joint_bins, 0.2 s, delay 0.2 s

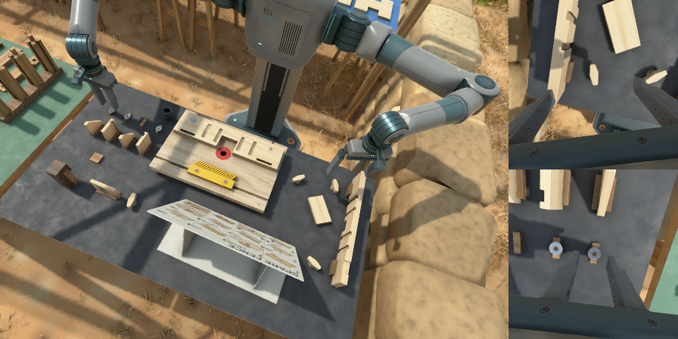R joints 108 76 -122 103 -89 75 -154, 509 -538 850, 0 0 -100, 0 -100 0, 45. L joints 105 73 -103 123 -86 89 71, 470 407 942, 0 0 -100, 38 -93 -1, 128. Torso joints 660. Base. Camera 1047 154 1748, -48 -6 -87, -34 93 13

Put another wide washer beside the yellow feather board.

125 128 128 128 127 125 128 89 128 128 128 128 128 128 128 255 128 128 128 128
